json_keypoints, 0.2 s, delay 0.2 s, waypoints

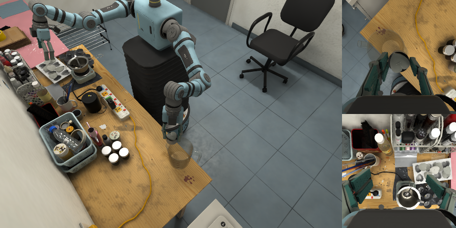R 612 -212 293, 33 0 -94, 0 -100 0, 120. L 383 569 200, 21 20 -96, 72 -69 1, 52. Camera 668 895 976, -38 -44 -82, -76 65 0
{"right": {"points": [571.4, -211.8, 406.1, 611.6, -141.8, 293.0, 611.5, -281.8, 293.0]}, "left": {"points": [358.0, 544.5, 315.0, 408.7, 543.8, 200.5, 357.0, 593.4, 199.8]}}

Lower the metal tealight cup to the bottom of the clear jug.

{"right": {"points": [571.8, -211.5, 405.5, 611.9, -141.6, 292.4, 611.7, -281.6, 292.4]}, "left": {"points": [361.0, 596.1, 313.1, 409.8, 601.4, 198.4, 357.5, 644.6, 198.3]}}
